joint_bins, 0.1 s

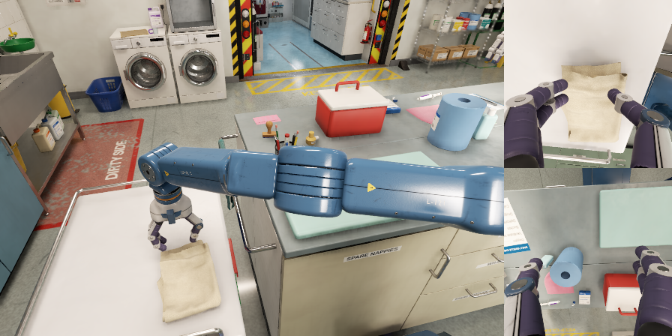R joints 162 0 76 0 -85 -90, 546 -224 422, 0 0 -100, 0 100 0, 126, tips 0 -75 146, 12 74 147, -12 74 147. L joints 146 75 48 -57 -71 49, 376 777 102, 1 5 -100, 2 -100 -4, 56, tips 0 37 146, 12 -36 147, -12 -36 146. Torso joints 783. Camera -136 678 676, 79 -15 -59, -21 -98 -3

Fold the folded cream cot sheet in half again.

128 128 128 128 128 128 255 128 128 128 128 128 128 128 128 128 127 128 127 129 128 127 113 128 128 128 128 128 128 128 128 128 128
